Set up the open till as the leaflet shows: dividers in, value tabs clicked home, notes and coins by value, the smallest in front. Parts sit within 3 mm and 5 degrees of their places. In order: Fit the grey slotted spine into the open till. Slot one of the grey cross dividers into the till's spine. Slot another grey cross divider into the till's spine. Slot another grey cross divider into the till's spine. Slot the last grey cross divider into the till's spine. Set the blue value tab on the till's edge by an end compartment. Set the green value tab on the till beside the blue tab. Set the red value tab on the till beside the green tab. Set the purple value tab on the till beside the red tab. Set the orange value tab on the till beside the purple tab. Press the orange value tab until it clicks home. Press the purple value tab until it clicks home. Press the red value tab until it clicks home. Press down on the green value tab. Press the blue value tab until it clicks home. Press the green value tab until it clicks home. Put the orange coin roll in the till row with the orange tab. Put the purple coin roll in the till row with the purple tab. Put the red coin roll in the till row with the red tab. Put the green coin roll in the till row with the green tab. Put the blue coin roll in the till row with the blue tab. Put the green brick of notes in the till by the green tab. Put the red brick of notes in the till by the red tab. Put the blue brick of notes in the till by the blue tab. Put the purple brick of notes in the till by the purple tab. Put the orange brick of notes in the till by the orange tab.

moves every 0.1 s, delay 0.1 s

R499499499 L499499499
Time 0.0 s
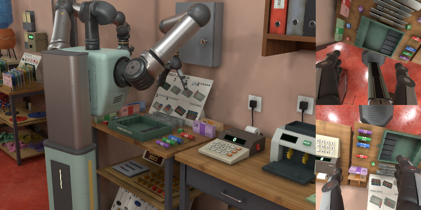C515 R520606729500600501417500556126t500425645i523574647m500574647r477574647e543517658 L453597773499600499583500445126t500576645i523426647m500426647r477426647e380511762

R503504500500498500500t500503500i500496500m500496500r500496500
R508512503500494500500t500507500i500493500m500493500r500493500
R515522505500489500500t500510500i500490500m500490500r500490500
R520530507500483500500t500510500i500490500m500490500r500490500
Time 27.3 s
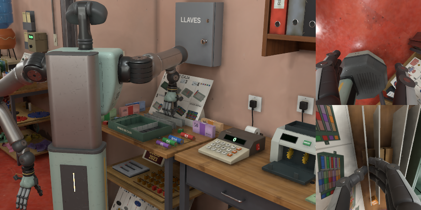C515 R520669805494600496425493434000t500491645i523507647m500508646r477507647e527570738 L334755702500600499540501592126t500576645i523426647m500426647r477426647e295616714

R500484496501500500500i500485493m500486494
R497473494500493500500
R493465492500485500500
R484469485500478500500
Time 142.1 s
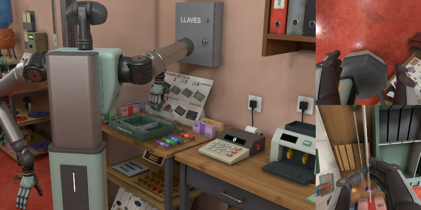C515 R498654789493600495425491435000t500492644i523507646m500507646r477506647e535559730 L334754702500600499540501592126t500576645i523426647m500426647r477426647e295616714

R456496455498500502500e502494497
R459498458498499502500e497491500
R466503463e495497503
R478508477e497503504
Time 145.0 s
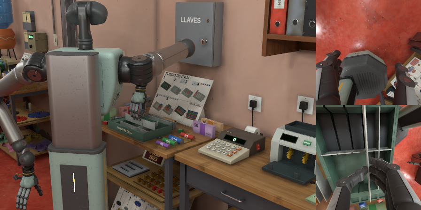C515 R473660764490599491427487433000t500492644i523507646m500507646r477506647e535560730 L334754702500600499540501592126t500576645i523426647m500426647r477426647e295616714

R500502499
R499502499
R499503499
hold
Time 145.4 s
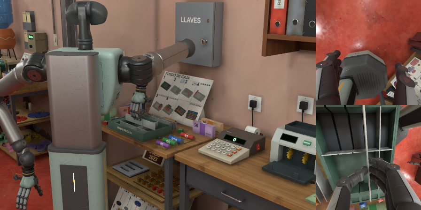C515 R473660764490599492427487433000t500492644i523507646m500507646r477506647e535560730 L334755702500600499540501592126t500576645i523426647m500426647r477426647e295616714

hold
hold
hold
Rt500524486r500484492
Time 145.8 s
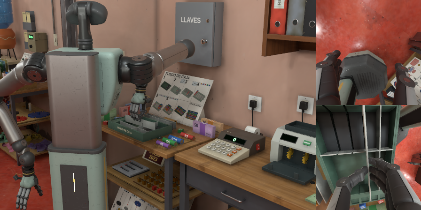C515 R473661764490599491427487433000t500492644i523507646m500507646r477506647e535561730 L334755702500600499540501592126t500576645i523426647m500426647r477426647e295616714

hold
R500499500
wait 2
R498498499
R496498498
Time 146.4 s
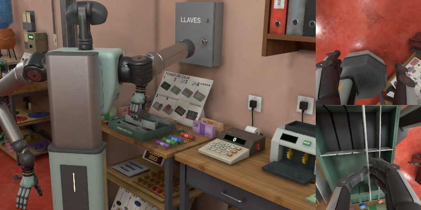C515 R473661764490599491427487433000t500492644i523507646m500507646r477506647e535561731 L334754702500600499540501592126t500576645i523426647m500426647r477426647e295616714

hold
hold
R500498501
R501499503
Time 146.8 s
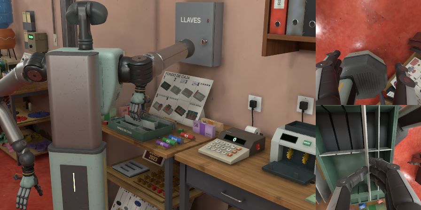C515 R472661764490599491427487433000t500492644i523507646m500507646r477506647e535560731 L334754702500600499540501592126t500576645i523426647m500426647r477426647e295616714

R503499504
R503499504
hold
R500499501
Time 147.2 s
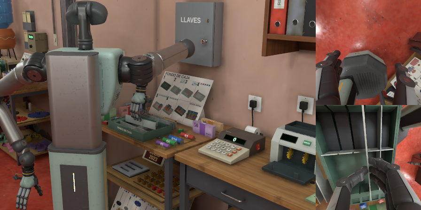C515 R473661765490599491427487433000t500492644i523507646m500507646r477506647e535561731 L334754702500600499540501592126t500576645i523426647m500426647r477426647e295616714

R499499499
R497499498
R496499497
R497499497
